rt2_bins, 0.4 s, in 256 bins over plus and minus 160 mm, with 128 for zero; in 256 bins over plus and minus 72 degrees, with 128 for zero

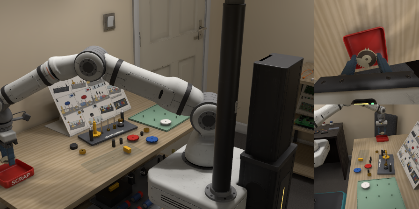R 669 370 836, 0 0 -100, -99 15 0, 50. Base. Camera -466 941 1511, 57 -73 -37, -79 -61 0

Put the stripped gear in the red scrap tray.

0 127 128 90 128 128 128 162 128 128 128
